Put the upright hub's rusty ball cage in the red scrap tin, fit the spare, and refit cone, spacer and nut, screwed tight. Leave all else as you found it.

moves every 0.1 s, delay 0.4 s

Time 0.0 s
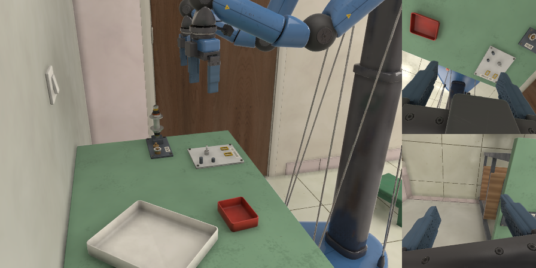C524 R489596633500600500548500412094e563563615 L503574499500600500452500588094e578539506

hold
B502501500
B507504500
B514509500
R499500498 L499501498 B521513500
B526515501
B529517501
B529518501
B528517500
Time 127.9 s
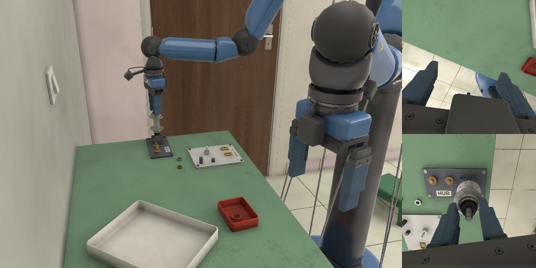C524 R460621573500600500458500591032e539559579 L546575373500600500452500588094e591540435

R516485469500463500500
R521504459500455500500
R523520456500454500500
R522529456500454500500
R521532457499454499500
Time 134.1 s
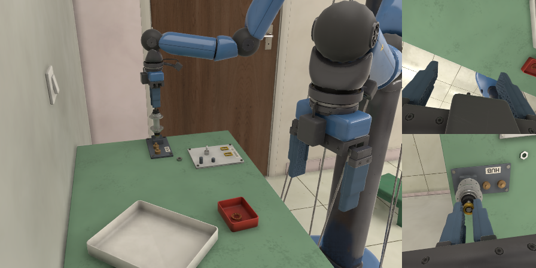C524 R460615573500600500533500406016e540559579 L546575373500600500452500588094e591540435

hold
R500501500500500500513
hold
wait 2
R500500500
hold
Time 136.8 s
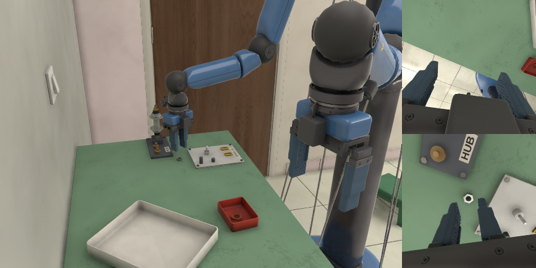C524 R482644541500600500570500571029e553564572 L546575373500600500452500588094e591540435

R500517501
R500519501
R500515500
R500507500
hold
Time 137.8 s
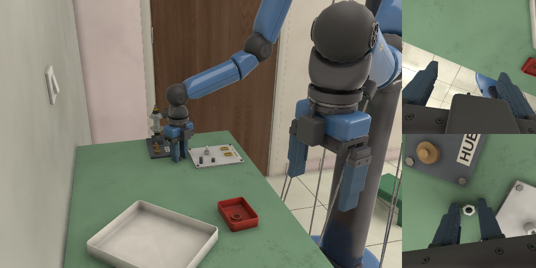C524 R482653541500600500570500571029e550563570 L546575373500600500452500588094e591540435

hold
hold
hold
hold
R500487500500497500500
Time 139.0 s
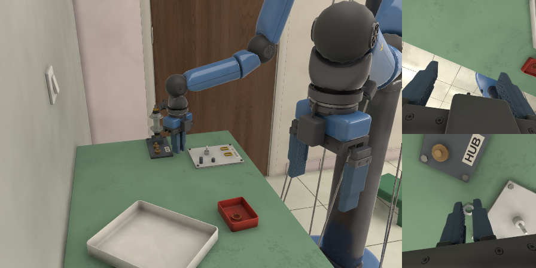C524 R481643543500600500563500578016e553564572 L546575373500600500452500588094e591540435

R475463536500482500500
R473473538500482500500
R477490533500484500500
R484505524501487500500
R492507513501493500500
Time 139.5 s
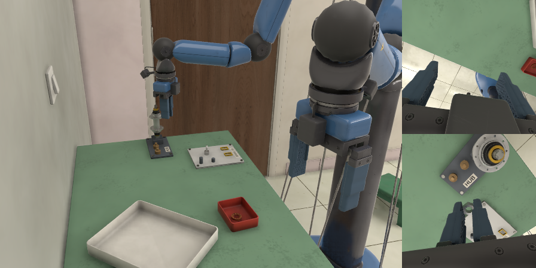C524 R470617559500600500533500594016e548563576 L546575373500600500452500588094e591540435

hold
R500500500500500501500
hold
hold
R500503500
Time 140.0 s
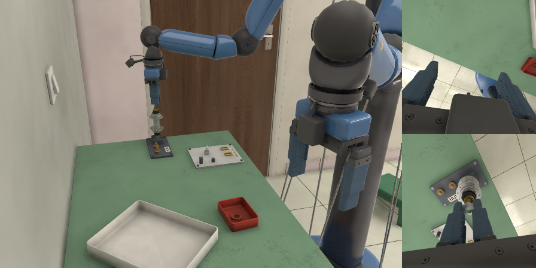C524 R460613573501600500508500600016e539559579 L546575373500600500452500588094e591540435

R500507500
R500508500
R501507500
R501504500
hold
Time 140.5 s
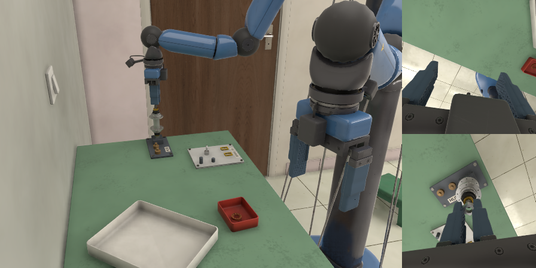C524 R460613573500600500508500600016e539559579 L546575373500600500452500588094e591540435

hold
R500501500500522500500
R500501500500544500500
R500501500500552500500
R500501500500553500500
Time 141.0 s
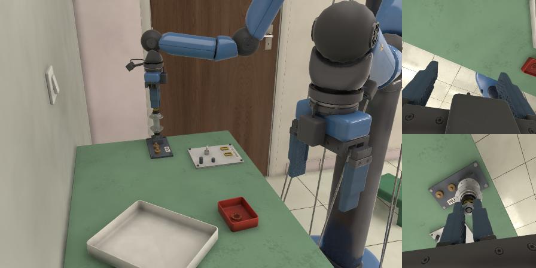C524 R460616573500600500508500600016e539559579 L546575373500600500452500588094e591540435

R500501500500553500500
R500501500500553500500
R500501500500553500500
R500501500500553500500
R500501500500553500500
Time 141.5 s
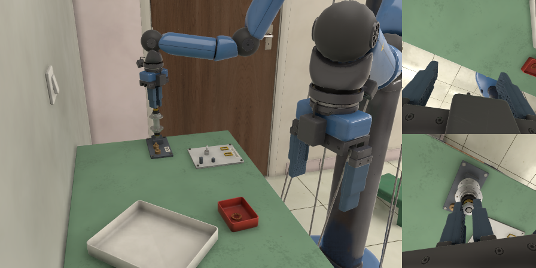C524 R460616573500600500564500576016e539559579 L546575373500600500452500588094e591540435

R500501500500553500500
R500501500500553500500
R500501500500553500500
R500501500500553500500
R500501500500553500500
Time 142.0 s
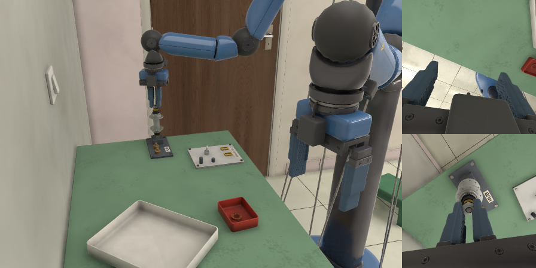C524 R460616573500600500597500478016e539559579 L546575373500600500452500588094e591540435

R500501500500553500500
R500501500500553500500
R500501500500553500500
R500501500500553500500
R500501500500553500500
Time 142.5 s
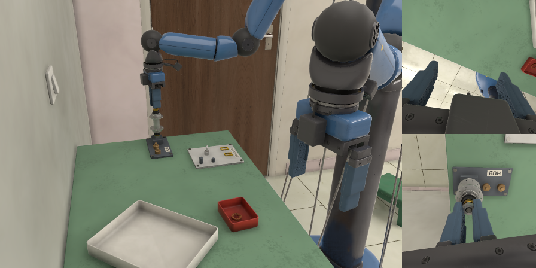C524 R460616573500600500534500406016e539559579 L546575373500600500452500588094e591540435

R500501500500553500500
R500501500500553500500
R500501500500553500500
R500501500500553500500
R500501500500553500500
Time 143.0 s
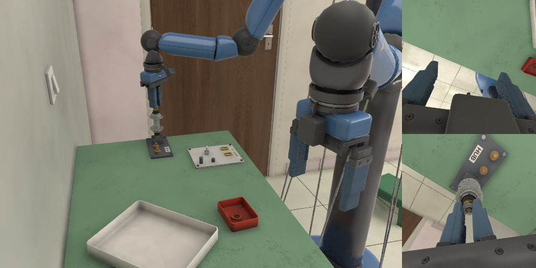C524 R460616573500600500448500415016e539559579 L546575373500600500452500588094e591540435

R501501500500553500500
R501501500500553500500
R501501500500553500500
R501501500500552500500
R500501500500552500500
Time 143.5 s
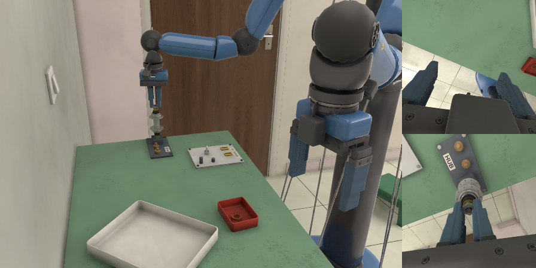C524 R460616573500600500400500507016e539559579 L546575373500600500452500588094e591540435

R500501500500549500500
R500501500500531500500
R500501500500511500500
hold
R501501500500500500500
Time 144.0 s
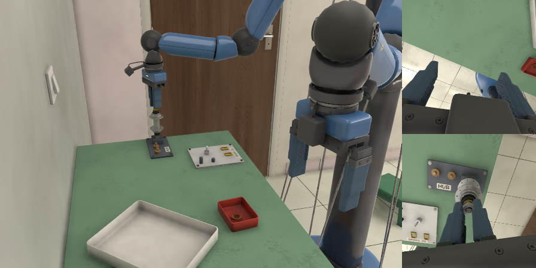C524 R460616573500600500443500582016e539559579 L546575373500600500452500588094e591540435

hold
R501501500500499500511
hold
hold
R500501500
R499500500500496500500
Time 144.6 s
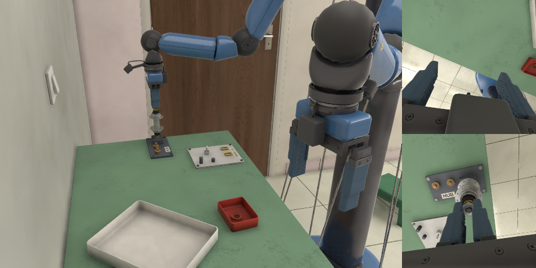C524 R460616573500600500478500597016e539559579 L546575373500600500452500588094e591540435

R500499500500478500500
R500499500500458500500
R500499500500448500500
R500499500500447500500
R500500500500447500500
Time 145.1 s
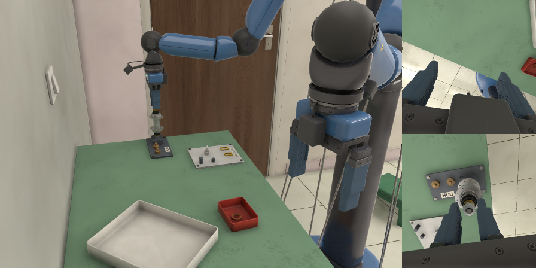C524 R460617573500600500471500596027e539559579 L546575373500600500452500588094e591540435

R500500500500447500500
R500500501500447500500
R501499501499447500500
R501499500499447500500
R500500500500446500500
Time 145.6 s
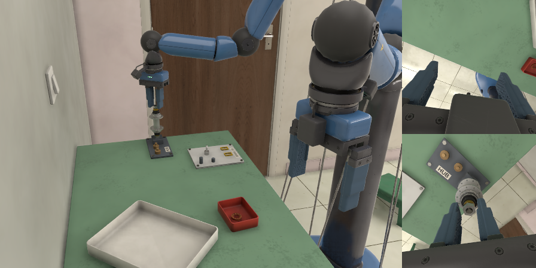C524 R460616573500600500405500530027e539559579 L546575373500600500452500588094e591540435

R500500500500446500500
R500499500500447500500
R500499500500447500500
R500500500500447500500
R500500500500447500500
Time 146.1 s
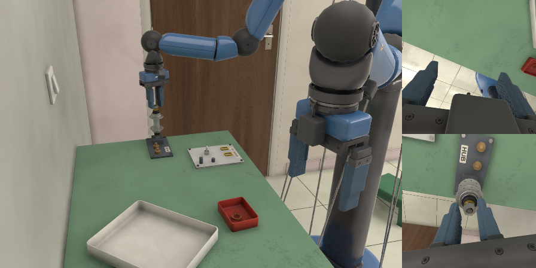C524 R460616573500600500424500435027e540559579 L546575373500600500452500588094e591540435

R500499500500447500500
R500499500500447500500
R500500500500446500500
R500500500500447500500
R500499500500447500500
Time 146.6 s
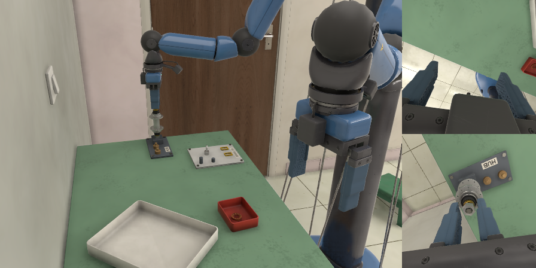C524 R460616573500600500503500400027e539559579 L546575373500600500452500588094e591540435

R501499501500447500500
R501500501500447500500
R500500500500447500500
R500500500500447500500
R500500500500447500500
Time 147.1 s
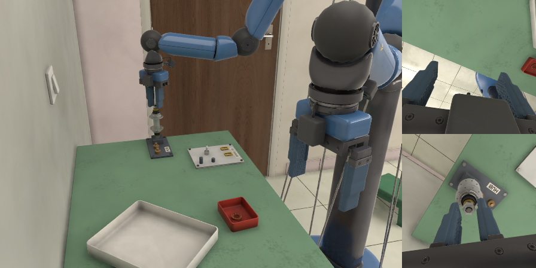C524 R460616573500600500586500450027e539559579 L546575373500600500452500588094e591540435

R500500500500450500500
R500499500500469500500
R501499500500489500500
hold
R500500500500500500473
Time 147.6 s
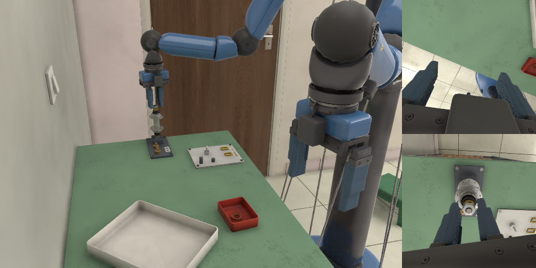C524 R460616573500600500589500546027e539559579 L546575373500600500452500588094e591540435

hold
hold
hold
hold
hold
R500500500500504500500
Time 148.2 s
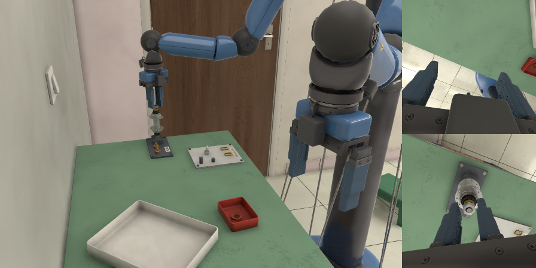C524 R460616573500600500573500569027e539559579 L546575373500600500452500588094e591540435

R500500500500523500500
R500500500500543500500
R500500500500551500500
R500500500500553500500
R500500500500553500500
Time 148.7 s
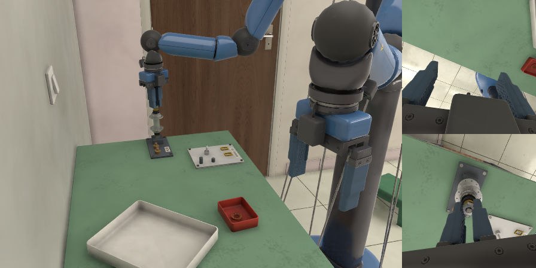C524 R460616573500600500574500567016e539559579 L546575373500600500452500588094e591540435

R500500500500553500500
R500500500500553500500
R500500500500553500500
R500500500501554500500
R500500500501553500500
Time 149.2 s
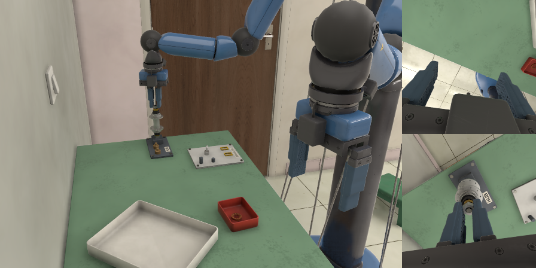C524 R460616573500600500598500482016e539559579 L546575373500600500452500588094e591540435

R500500500501553500500
R500500500501553500500
R500500500501553500500
R500500500501553500500
R500500500501554500500
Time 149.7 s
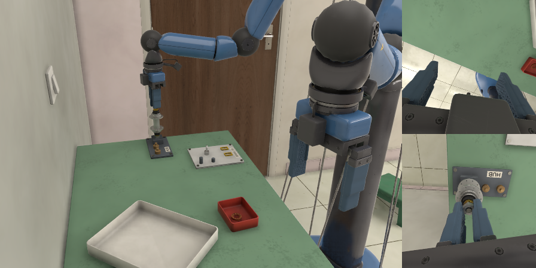C524 R460616573500600500538500407016e539559579 L546575373500600500452500588094e591540435

R500500500500553500500
R500500500500553499500
R500500500500553499500
R500500500500554499500
R500500500500554499500
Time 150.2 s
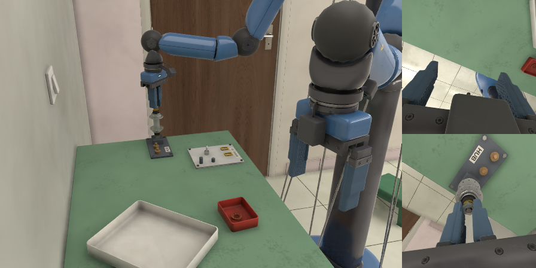C524 R460616573500600500442499419016e540559579 L546575373500600500452500588094e591540435

R500500500500553499500
R500500500500553499500
R500500500500553499500
R500500500500553500500
R500500500500554500500
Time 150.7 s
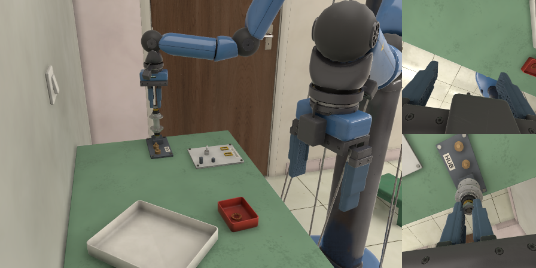C524 R460616573500600500400500506016e540559579 L546575373500600500452500588094e591540435

R500500500500550500500
R500500500500531500500
hold
hold
hold
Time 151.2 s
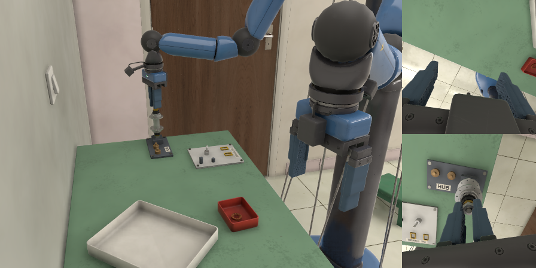C524 R460616573500600500452500588016e540559579 L546575373500600500452500588094e591540435

R500500500500500500511
hold
hold
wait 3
R500499500500488500500
R501499500500467500500
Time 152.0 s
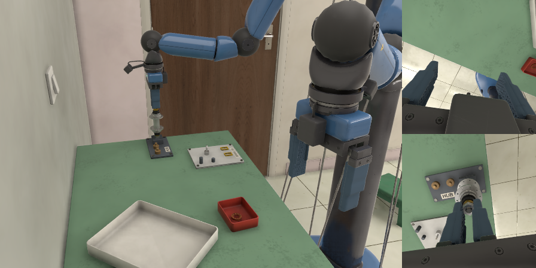C524 R460616573500600500477500597016e539559579 L546575373500600500452500588094e591540435

R501499500500452500500
R500500500500447499500
R500500500500447499500
R500500501499447500500
R500500501499447500500
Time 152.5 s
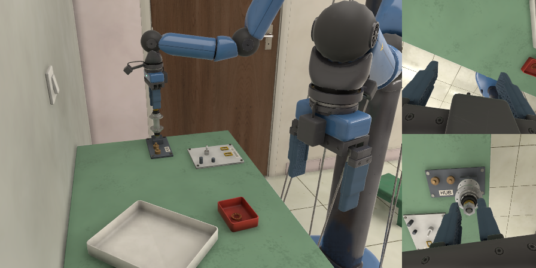C524 R460616573500600500455500590027e540559579 L546575373500600500452500588094e591540435

R500500500500447500500
R501499500500446500500
R501499500500446500500
R500500500500447500500
R500500500500447500500
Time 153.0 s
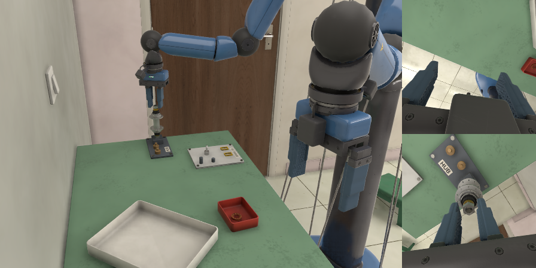C524 R460616573500600500401500511027e539559579 L546575373500600500452500588094e591540435

R500500500500447500500
R500500500500447500500
R500500500500447500500
R500499500500447500500
R500499500500447500500
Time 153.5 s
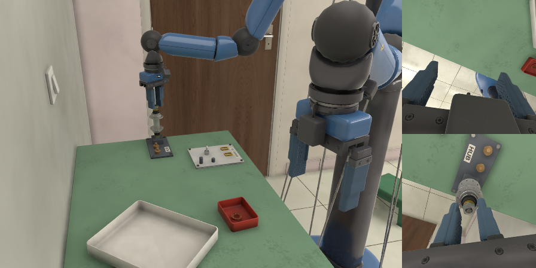C524 R460616573500600500438500421027e539559579 L546575373500600500452500588094e591540435

R500500500500447500500
R501500501500447500500
R501500501500447500500
R500500500500447500500
R500499500500446500500
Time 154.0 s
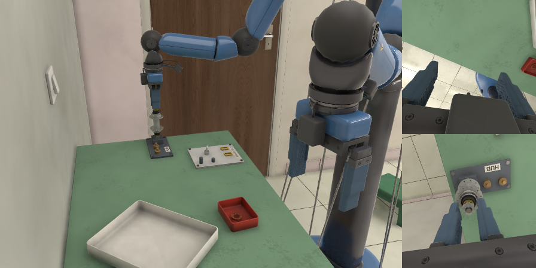C524 R460616573500600500523500403027e539559579 L546575373500600500452500588094e591540435

R500499500500446500500
R500500500500447500500
R500500500500447500500
R500500500500447500500
R500500500500459500500
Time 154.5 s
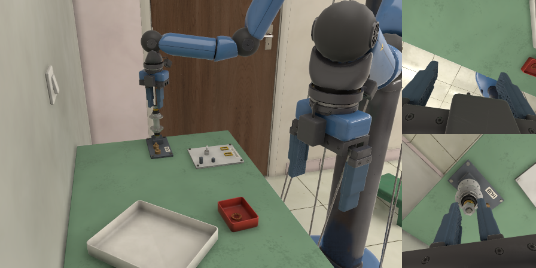C524 R460616573500600500597500478027e539559579 L546575373500600500452500588094e591540435

R500499500500480500500
hold
hold
R501500500500500500473
hold
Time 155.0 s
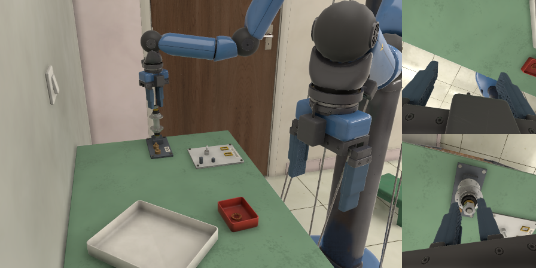C524 R460616573500600500579500561027e539559579 L546575373500600500452500588094e591540435

hold
hold
hold
hold
R500500500500512500500
R500500500500534500500
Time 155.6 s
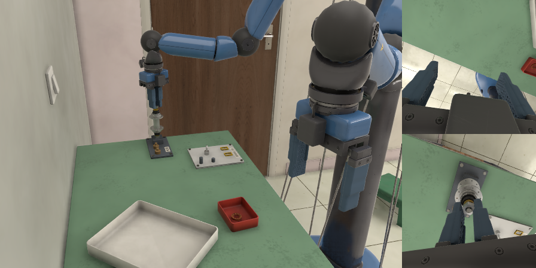C524 R460616573500600500573500569017e539559579 L546575373500600500452500588094e591540435

R500500500500548500500
R500500501500552500500
R500500501500553500500
R500500501500554500500
R500500500500553500500
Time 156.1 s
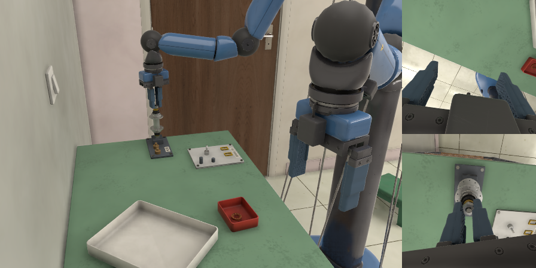C524 R460616573500600500591500541016e539559579 L546575373500600500452500588094e591540435

R500500500500553500500
R501500500500554500500
R501500500500553500500
R501500500500553500500
R501500500500553500500
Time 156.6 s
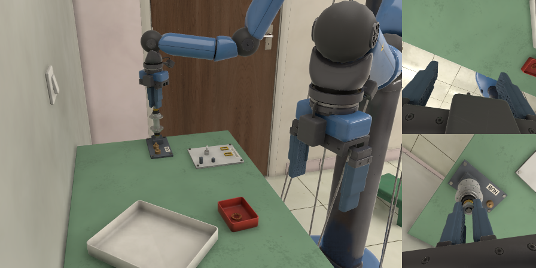C524 R460616573500600500584500445016e539559579 L546575373500600500452500588094e591540435

R501500500500553500500
R501500500500553500500
R501500500500553499500
R501500500500553499500
R501500500500554500500
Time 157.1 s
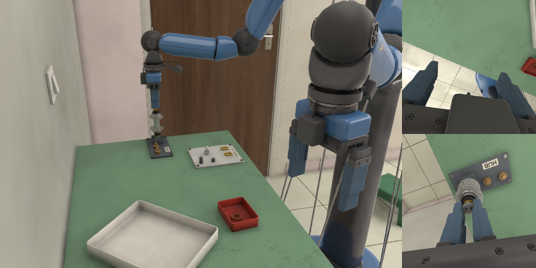C524 R459616573500600500499500400016e540559579 L546575373500600500452500588094e591540435

R501500500500553499500
R501500500500553499500
R501500500500554500500
R500500500500553500500
R500500500500553500500
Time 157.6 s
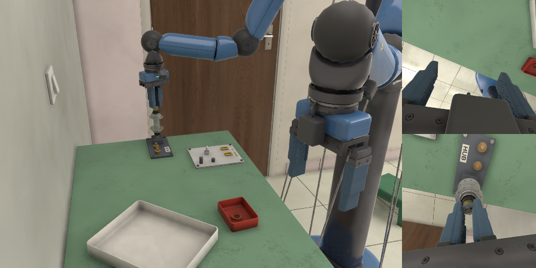C524 R460616573500600500415500448016e540559579 L546575373500600500452500588094e591540435

R500500500500553500500
R500500500500553500500
R500500500500553500500
R500500500500554500500
R500500500500541500500
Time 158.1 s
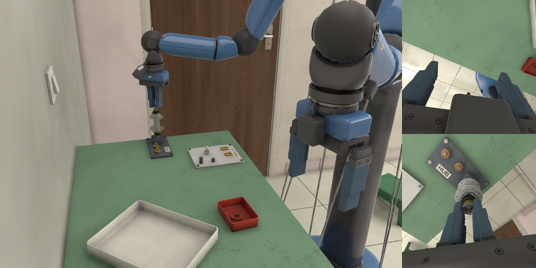C524 R460616573500600500410500544016e540559579 L546575373500600500452500588094e591540435

R500500500500520500500
hold
hold
R500500500500500500511
hold
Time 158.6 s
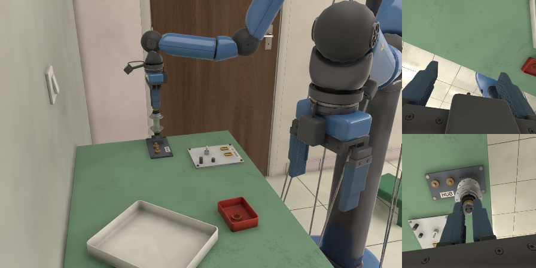C524 R460616573500600500473500596016e539559579 L546575373500600500452500588094e591540435

hold
hold
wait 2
R500499500500496500500
R500499500500477500500
R500500500500458500500
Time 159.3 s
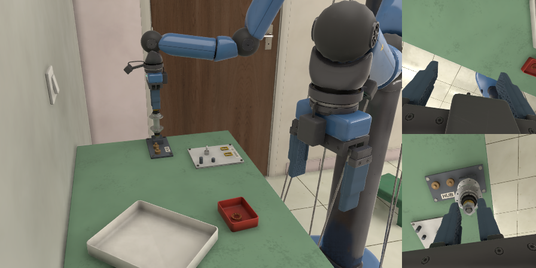C524 R460617573500600500478500597027e539559579 L546575373500600500452500588094e591540435

R500500500500449500500
R501500500500447500500
R501500500500446500500
R500500500500447500500
R500499501500447500500
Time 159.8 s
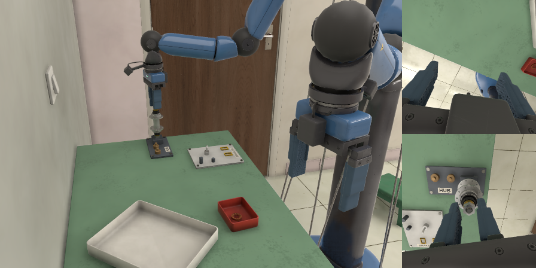C524 R460616573500600500447500585027e539559579 L546575373500600500452500588094e591540435

R500499501500447499500
R500500500500447499500
R500500500499446500500
R500500500499447500500
R500499500500447500500
